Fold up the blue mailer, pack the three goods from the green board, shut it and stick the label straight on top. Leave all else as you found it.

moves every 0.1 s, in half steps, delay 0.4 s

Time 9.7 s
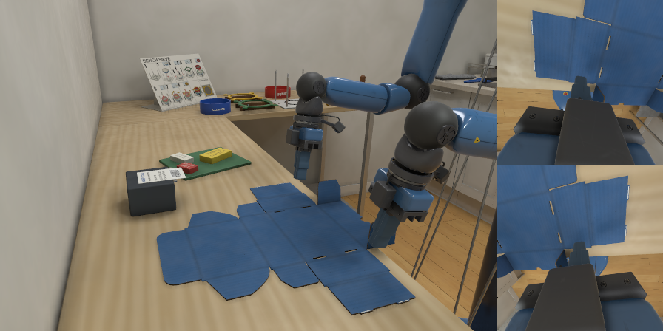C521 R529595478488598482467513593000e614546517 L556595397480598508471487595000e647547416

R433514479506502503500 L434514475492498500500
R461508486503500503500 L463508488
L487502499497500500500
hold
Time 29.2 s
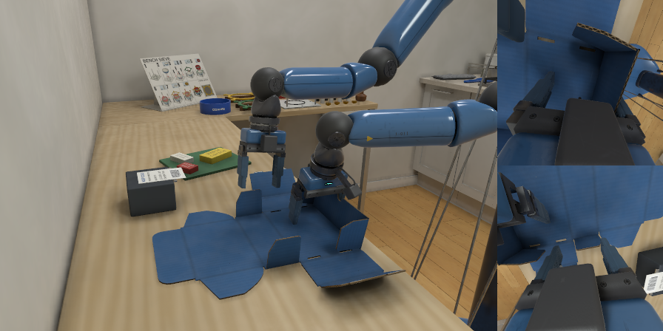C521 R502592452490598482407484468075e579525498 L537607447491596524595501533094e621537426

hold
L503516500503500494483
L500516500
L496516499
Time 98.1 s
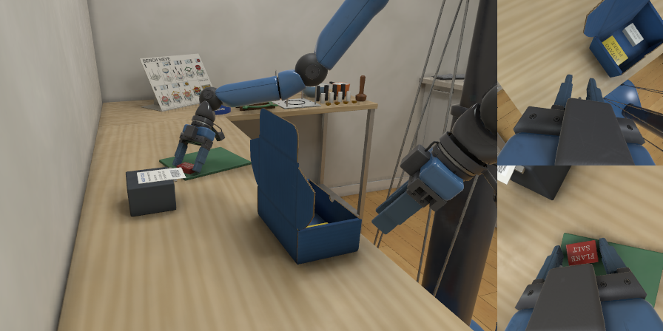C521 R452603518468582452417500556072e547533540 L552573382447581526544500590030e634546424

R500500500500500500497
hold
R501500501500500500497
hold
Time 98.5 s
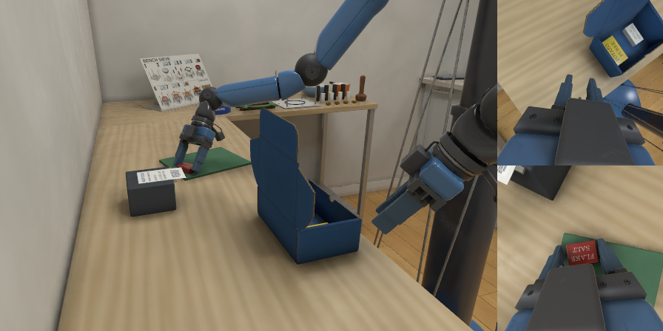C521 R452603518468582452417500556066e547533540 L552573382447581526544500590030e634546424

R501498499500500500497
hold
R500500500500500500497
hold
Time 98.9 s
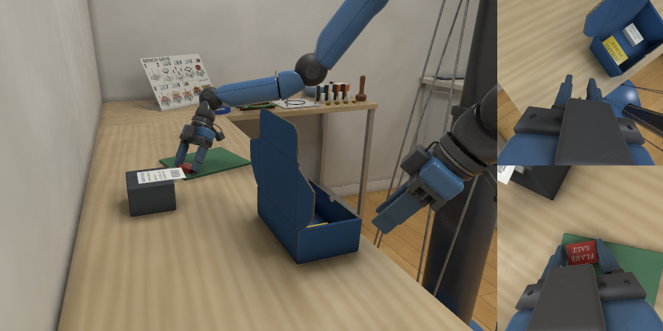C521 R452603518468582452417500556060e547533540 L552573382447581526544500590030e634546424

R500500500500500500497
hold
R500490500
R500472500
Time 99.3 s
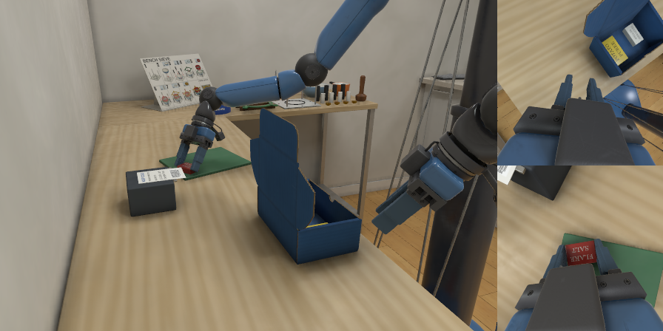C521 R452603518468582452417500556054e547533540 L552573381447581526544500590030e634546424

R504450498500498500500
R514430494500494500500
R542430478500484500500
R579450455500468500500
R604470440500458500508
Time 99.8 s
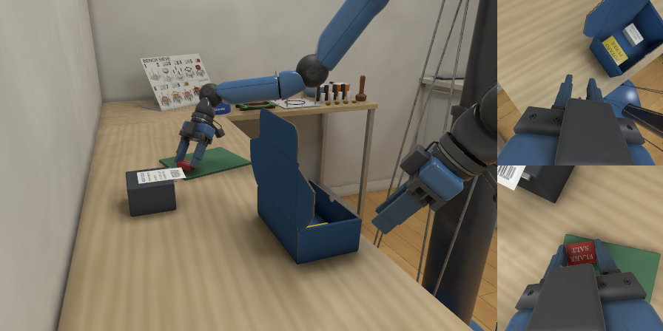C521 R452597518468582452417500555054e549534540 L551573382447581526544500590030e634546424

R613478435500454500500
R616480435499452499508
R616482435499450499500
R616482435499450499500
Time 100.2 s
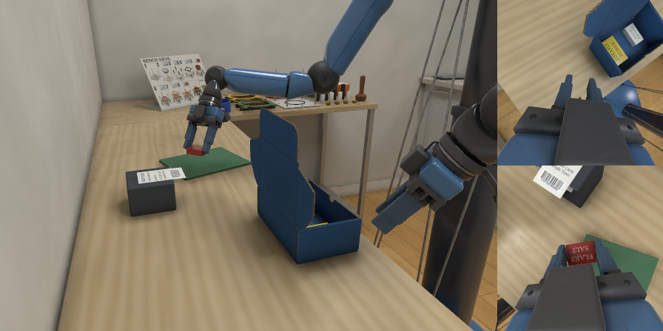C521 R464586512476582448409499541054e556538539 L551573382447581526544500590030e634546424

R618482437499452499500
R612484431499454499500
R604488422499460499500
R589494408499468499500
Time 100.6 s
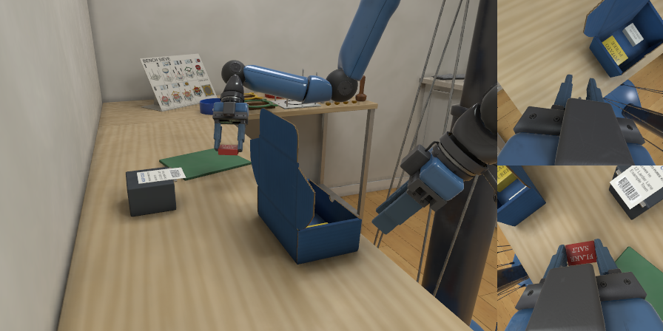C521 R489582497496582443400499506054e569544535 L552573381447581526544500590030e634546424

R573500396499478499500
R556504389499488499500
R543510382
R536512378
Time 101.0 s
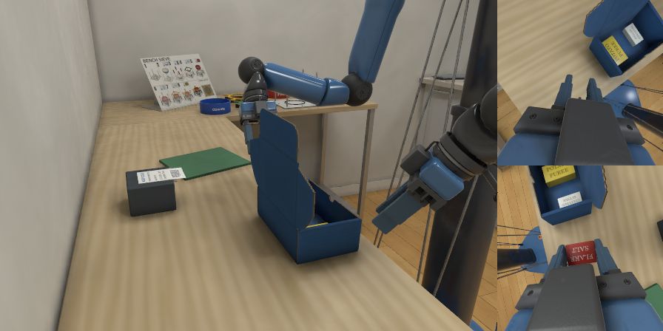C521 R512579481514582445403500476054e579547532 L552573382447581526544500590030e634546424

R534512377
R530510390
R523506415
R516504447
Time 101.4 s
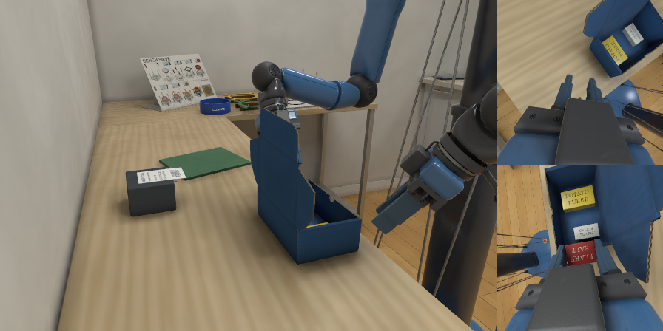C521 R523580456519582446405500468054e581547528 L552573382447581526544500590030e634546424

R507502477
hold
R500500500500498500500
hold
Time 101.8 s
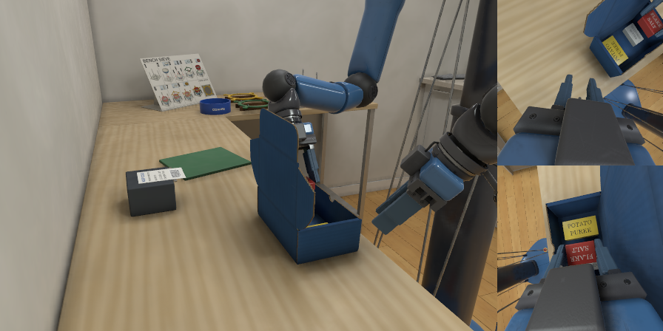C521 R529582435519582446405500468054e578545520 L552573381447581526544500590030e634546424

hold
hold
hold
R500498500
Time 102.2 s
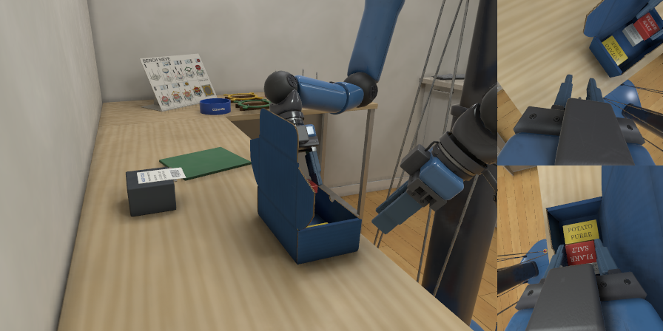C521 R529582434519582446406500467054e578545518 L552573382447581526544500590030e634546424

hold
hold
hold
R501514501
R501534501
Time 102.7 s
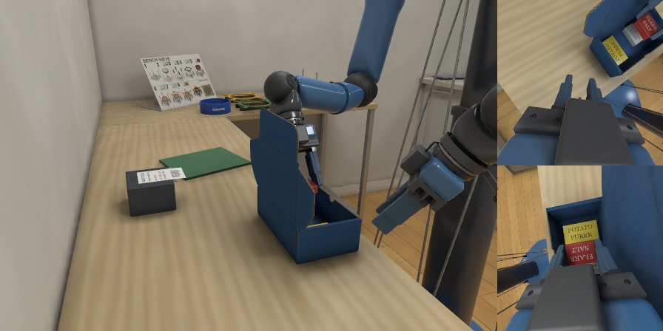C521 R529582434519582446406500467054e578545518 L552573381447581526544500590030e634546424

R501554501
R501568501
R501570501
R500562500
R500546500
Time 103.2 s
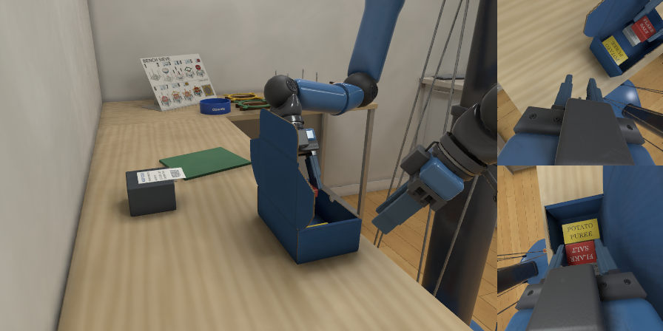C521 R529586434519582446406500467054e578545518 L552573381447581526544500590030e634546424

R500528500
R500514500
R500506500
hold
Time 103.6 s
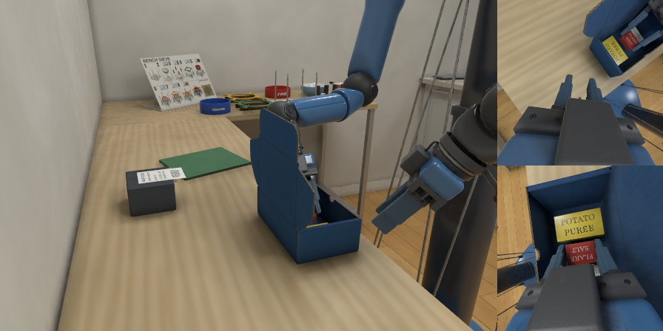C521 R530602434519582446406500467054e578545518 L552573382447581526544500590030e634546424

hold
R501500501500500500510
R501500501500500500508
hold
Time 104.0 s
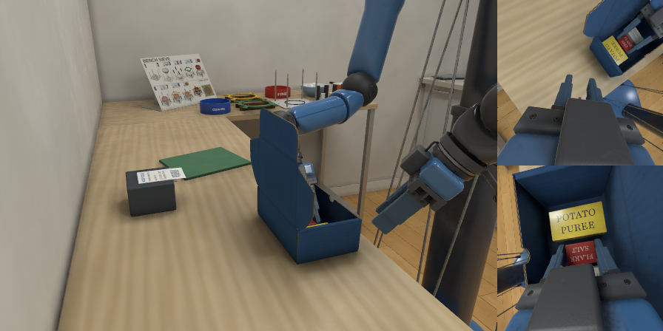C521 R530605434519582446406500467054e578545518 L552573382447581526544500590030e634546424

hold
hold
hold
R500496500
R500488500
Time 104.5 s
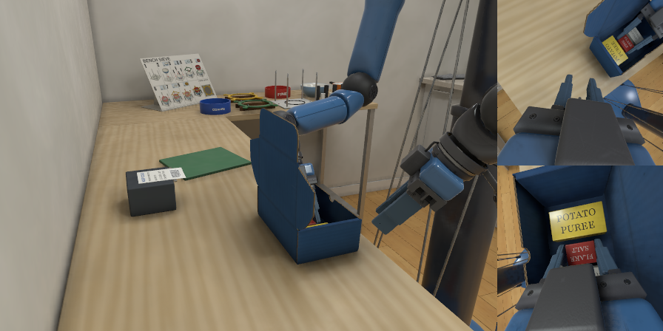C521 R530605434519582445406500467054e578545518 L552573381447581526544500590030e634546424

R500470500
R500446500
R500424500
R500410500
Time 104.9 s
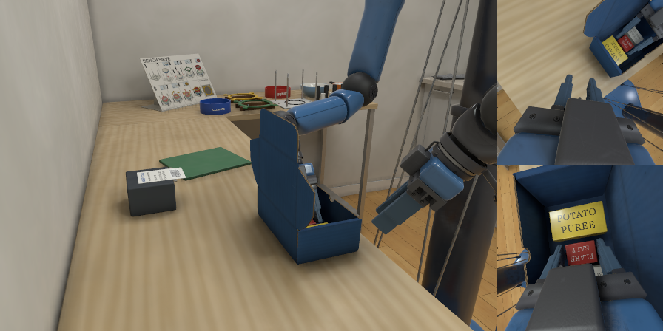C521 R530605434519582446406500467062e578545518 L552573382447581526544500590030e634546424

R495412517500508500500
R487430547500520500500
R478456577500532500500
R469476602499542499500
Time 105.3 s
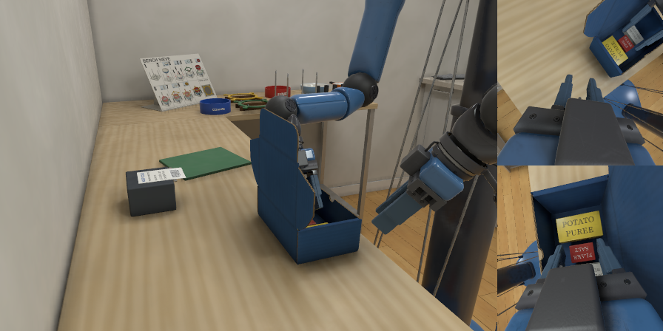C521 R530593434519582445405500467062e579545519 L552573381447581526544500590030e634546424

R467486616499548499500
R466490620499550499500
R464490619499550501500
R463490618500550500500
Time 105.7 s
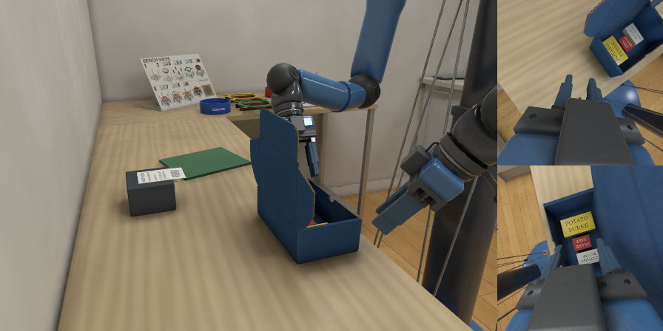C521 R527578443510582444402499481062e583547524 L551573381447581526544500590030e634546424

R469492605500544500500
R475496583500534500500
R484498553500522500500
R493500523
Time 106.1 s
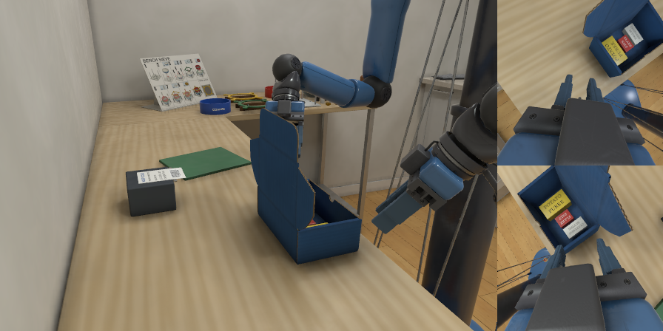C521 R519575470489581442402500518062e596549535 L552573382447581526544500590030e634546424

hold
hold
hold
B499502499
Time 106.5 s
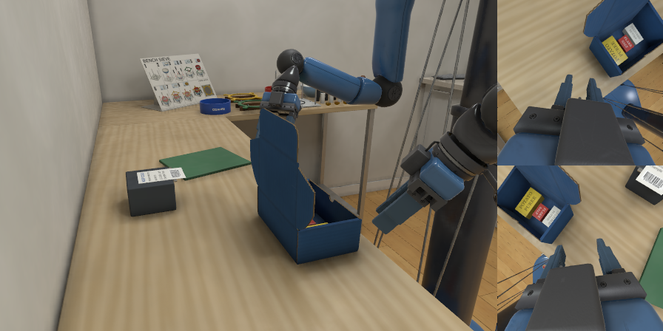C521 R514573488475581446410500543062e603549538 L552573382447581526544500590030e634546424

B495509495
B489519490
B485527486
B482533483
B480536482
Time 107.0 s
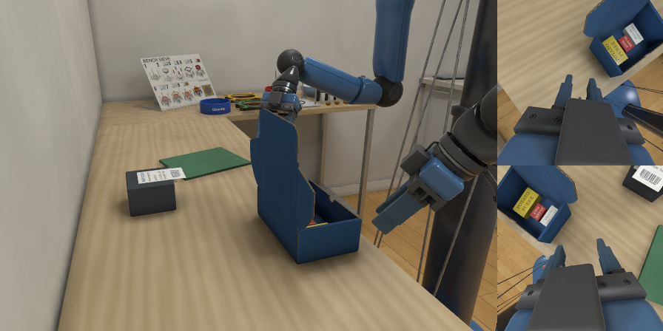C521 R514573488474581447410500544062e604549537 L552573381447581526544500590030e635546424

B480536482
B483532484
B486525486
B491516490
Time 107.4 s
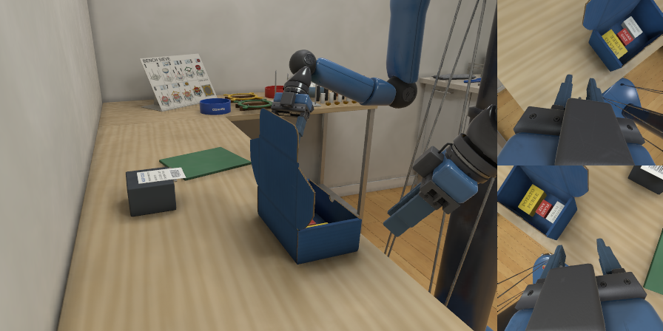C521 R524574487472581448412500547062e616549532 L557573379448581528547500588030e642546418

B496507496
hold
hold
hold
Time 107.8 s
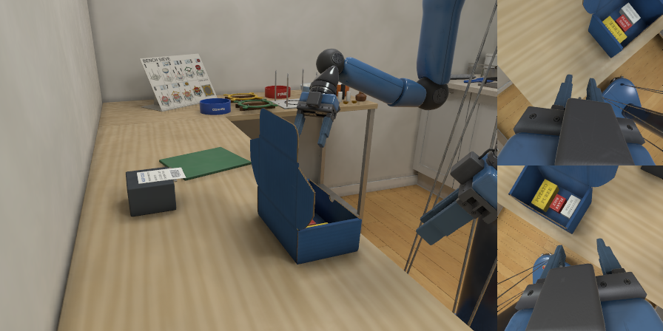C521 R539573483469581450414500552062e631549525 L566573373449580531552500586030e652546409

hold
hold
R483480492502492507468 L493496502500506500500 B500500500
R454460488502480513500 L478490509499512499500
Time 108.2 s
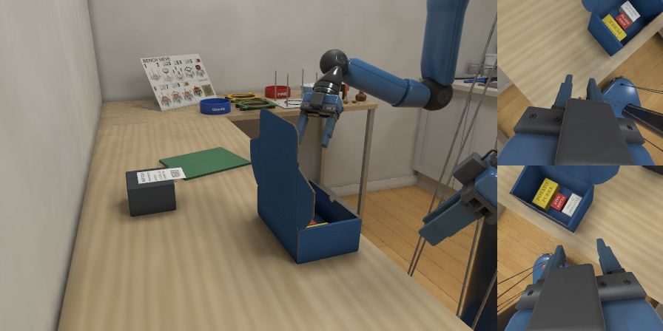C521 R539573483469581450415500552062e633549524 L566573374450581531552500585030e653546408

R424442485504470520500 L461486519497518497500
R403428479505464524500 L449484524497522497500
R397422473505460527500 L446482524497526497500
R401422466506456529500 L450482522497526497500
